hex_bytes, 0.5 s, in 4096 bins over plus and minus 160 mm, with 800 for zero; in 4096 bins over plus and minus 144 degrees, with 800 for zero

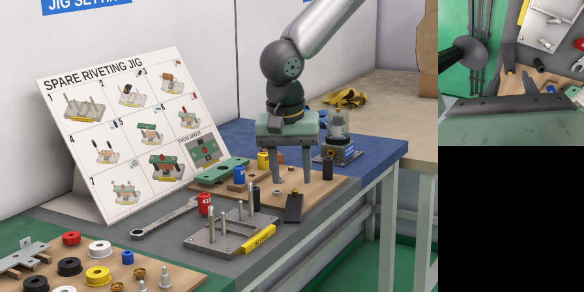R 118 421 1122, 8 99 14, -97 5 22, 47. Camera 495, -1 30 95, 100 4 0

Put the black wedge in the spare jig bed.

82F7EF8358047F97FA923
